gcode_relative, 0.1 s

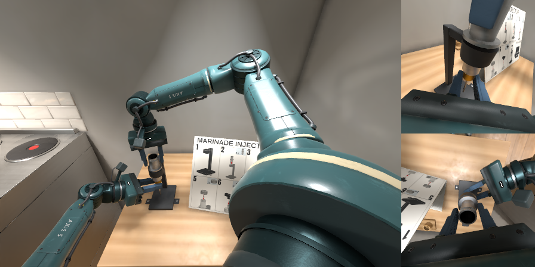R 476 -261 995, -1 -1 -100, 49 87 -1, 44. L 476 -253 882, -20 -90 -38, -98 22 0, 24. Base. Head -49 32. Camera 88 -68 1354, 56 -64 -52, -75 -66 0

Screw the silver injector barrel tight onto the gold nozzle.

T1 G91 G1 X-0.2 Y-0.3 Z0.0 A0.0 B0.0 C0.3 S3.5
T2 G91 G1 X0.0 Y0.0 Z0.0 A0.0 B0.0 C0.0 S0.5
